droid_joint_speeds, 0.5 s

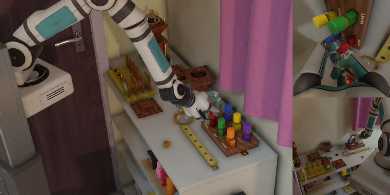R joints 52 51 106 -66 -32 -78, 537 -420 88, 70 -12 -70, -5 97 -22, 20, tips 0 -16 147, -22 7 87, -9 -14 111, -11 18 149, -39 -13 146. Torso joints 766. Base. Camera -594 -1286 1115, 57 61 -55, 69 -72 -8

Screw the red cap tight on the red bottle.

[-0.28, -0.08, 0.21, 1.64, 0.14, -0.74, 0.97, 0.000, 0.000, 0.000, 0.000, 0.000, 0.000, 0.000, 0.000, 0.000, 0.000, 0.000, 0.000, 0.000, 0.000, 0.000, 0.000, 0.000, 0.000, 0.000]
